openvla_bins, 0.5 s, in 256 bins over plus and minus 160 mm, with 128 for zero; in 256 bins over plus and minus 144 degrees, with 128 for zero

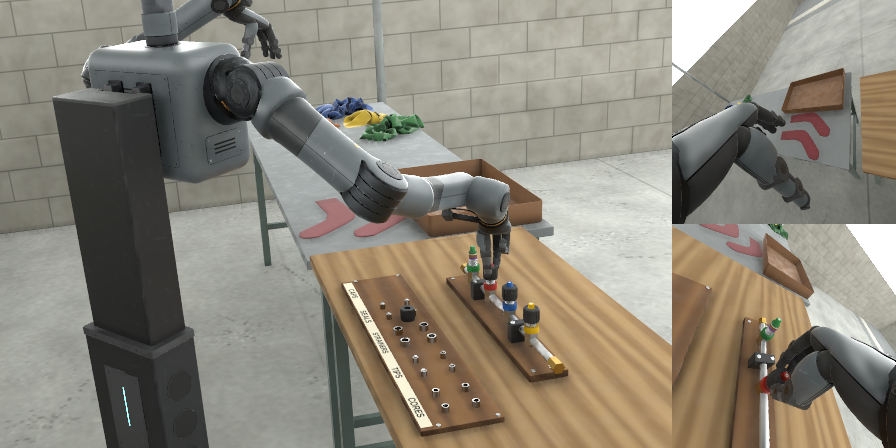R 340 93 1861, 7 94 33, 31 -33 89, 22, tips 17 26 123, 25 64 125, 6 64 124, -14 42 57. L -196 -430 2168, 7 94 33, -61 31 -73, 96, tips 17 13 122, 29 -106 123, 6 -107 125, -18 -107 121. Base. Camera 841, -7 -94 -34

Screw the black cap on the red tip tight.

128 128 129 131 172 143 20 128 128 128 128 128 128 128 128 128 128 128 128 128 129 128 128 128 128 255 128 128 128 128 128 128 128 128 128 128 128 128 128 128 128
